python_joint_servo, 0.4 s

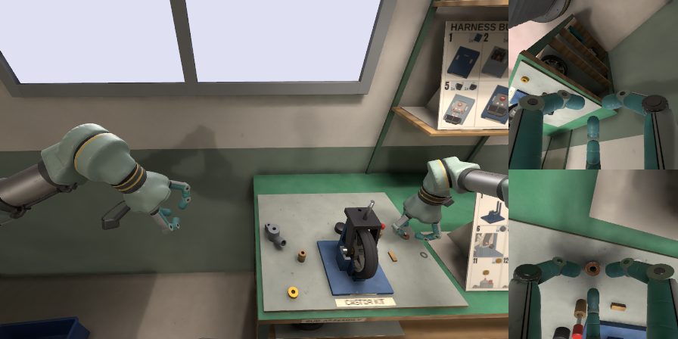R joints 94 44 -127 55 -87 75 -4, 580 -460 36, 0 0 -100, -98 21 0, 38, tips 0 -27 133, 23 13 133, -24 14 132. L joints 72 57 -59 124 -129 105 110, 465 219 203, 27 -28 -92, 21 95 -23, 28, tips 0 22 133, 19 -11 133, -19 -11 132. Torso joints 422. Base. Camera 114 5 612, 80 5 -60, 6 -100 0
right.servo_j([1.636, 0.770, -2.220, 0.968, -1.526, 1.311, -0.074])
right.gripper.move(0.038)
right.move_thumb(0.000, -0.027, 0.133)
right.move_index(0.023, 0.013, 0.133)
right.move_middle(-0.024, 0.014, 0.132)
left.servo_j([1.264, 0.996, -1.032, 2.161, -2.258, 1.829, 1.922])
left.gripper.move(0.028)
left.move_thumb(0.000, 0.022, 0.133)
left.move_index(0.019, -0.011, 0.133)
left.move_middle(-0.019, -0.011, 0.132)
torso.move(0.422)
base.move(0.000, 0.000, 0.000)

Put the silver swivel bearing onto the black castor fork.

right.servo_j([1.572, 0.750, -2.199, 0.909, -1.506, 1.281, -0.037])
right.move_thumb(0.000, -0.028, 0.133)
left.move_thumb(0.000, 0.023, 0.132)
left.move_index(0.019, -0.011, 0.132)
left.move_middle(-0.019, -0.012, 0.132)
